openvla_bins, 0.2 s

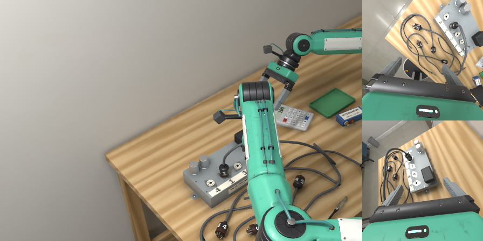R 281 -69 1667, -49 86 15, -42 -38 82, 110. L 197 99 1332, 10 75 65, 30 -65 70, 110. Camera 1262, -10 -75 -66

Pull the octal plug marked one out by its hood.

103 145 101 131 102 125 255 128 128 128 128 128 128 255
